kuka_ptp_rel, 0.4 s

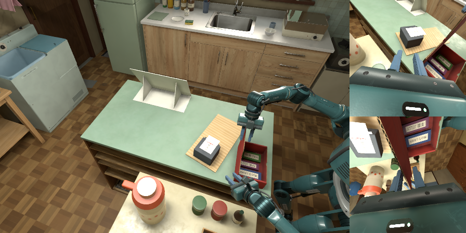R joints 107 8 -89 51 -64 90 -42, 561 11 1133, -3 34 -94, -100 2 4, 27. L joints 78 60 -76 95 -72 36 -28, 595 191 1049, 56 -68 -48, -78 -63 -1, 30. Torso joints 388. Base. Camera 721 681 1945, 20 -65 -74, -96 -28 -1

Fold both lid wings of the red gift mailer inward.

R: PTP_REL {A1 -1.04, A2 0.51, A3 -0.29, A4 1.34, A5 -0.48, A6 -1.19, A7 0.25}
R: GRIP(0.0)
L: PTP_REL {A1 1.96, A2 -1.01, A3 -2.01, A4 2.52, A5 -3.68, A6 1.08, A7 7.34}
